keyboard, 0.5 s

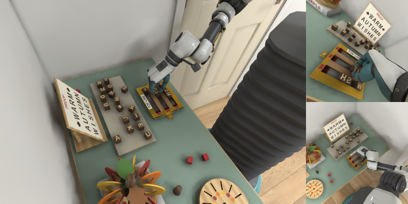R 61 562 514, -1 100 -1, -89 -1 -46, 7, tips 15 31 124, 15 61 125, 7 45 63, -10 43 56, -22 42 51. Base. Camera 597, 6 78 63, 100 -8 0

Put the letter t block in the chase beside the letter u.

> f1 z7 thumb -1 -16 4 index -2 16 4
